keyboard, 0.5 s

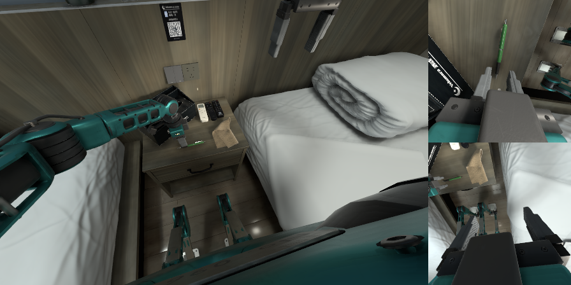R 195 155 397, 0 100 0, 96 0 26, 94. L -143 531 383, 9 100 2, 27 -1 -96, 34. Camera 592, 0 82 57, 100 0 0

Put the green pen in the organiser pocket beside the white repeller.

L> a2 f39 w1 x10
